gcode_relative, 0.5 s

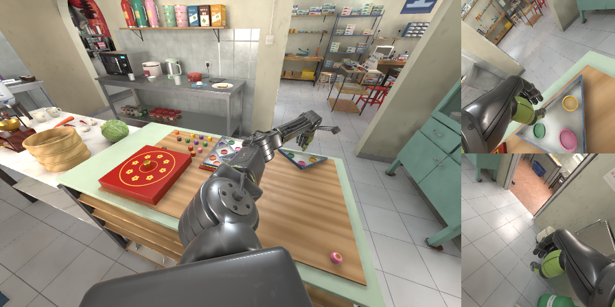R 290 -445 229, 0 0 -100, 97 -25 0, 15, tips 15 32 125, 21 62 125, 4 62 125, -12 62 122, -27 64 109. L 538 684 67, -1 1 -100, -63 -77 0, 15, tips 15 -32 124, 21 -62 125, 4 -62 125, -12 -63 121, -28 -64 109. Base. Head 80 37. Camera 37 85 547, 14 78 -61, 98 -18 0

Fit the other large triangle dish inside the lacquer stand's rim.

T1 G91 G1 X-0.4 Y0.4 Z0.3 A0.0 B0.0 C0.0 S14.7
T2 G91 G1 X2.6 Y-1.4 Z-4.5 A0.4 B-0.1 C0.0 S15.6
